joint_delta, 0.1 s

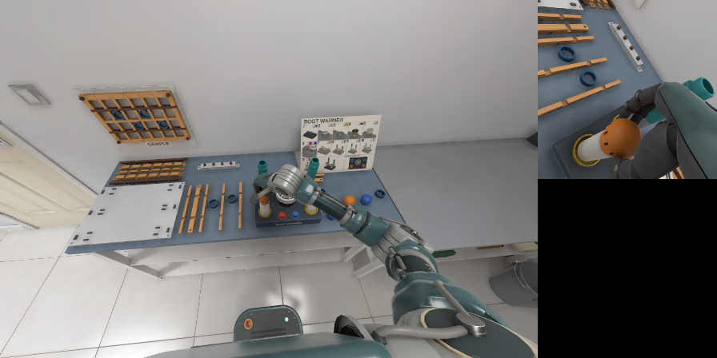R joints 34 33 -52 109 32 -69 26, 512 -26 197, 0 0 -100, 86 50 0, 48, tips 12 14 124, 25 77 126, 5 78 125, -10 43 56, -22 42 51. Torso joints 852. Base. Camera 129 -10 786, 62 -6 -78, -9 -100 0

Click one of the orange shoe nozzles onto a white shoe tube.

R520505512525521466504518t503491500i499510500m501511500r500497504l500499503 B500500500
